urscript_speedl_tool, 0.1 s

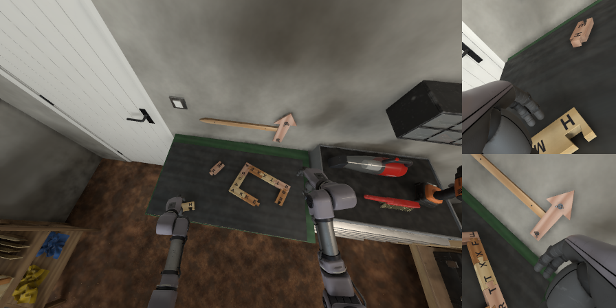R 330 696 206, 0 100 0, 0 0 100, 66, tips 15 6 125, 24 87 126, 5 87 126, -11 40 66, -27 38 59. L -279 926 133, 0 100 -1, 14 -1 -99, 58, tips 15 -10 124, 24 -84 125, 5 -84 125, -11 -40 66, -27 -38 59. Base. Head 0 63. Camera 1846, 0 89 45, 100 0 0

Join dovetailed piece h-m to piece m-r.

speedl(in_tool([0.000, 0.000, 0.000, 0.00, 0.00, 0.00]), a=5) # right
rq_move(79) # right
set_thumb([0.000, 0.000, 0.000]) # right
set_index([0.000, 0.000, 0.000]) # right
set_middle([0.000, 0.000, 0.000]) # right
set_ring([0.000, 0.000, 0.000]) # right
set_little([0.000, 0.000, 0.000]) # right
speedl(in_tool([-0.007, -0.001, 0.061, 0.00, 0.00, 0.00]), a=5) # left
rq_move(151) # left
set_thumb([0.000, -0.031, 0.000]) # left
set_index([-0.003, 0.036, 0.000]) # left
set_middle([0.000, 0.029, 0.000]) # left
set_ring([0.000, 0.000, 0.000]) # left
set_little([0.000, 0.000, 0.000]) # left
set_base([0.000, 0.000, 0.00])
set_head([0.00, 0.00])
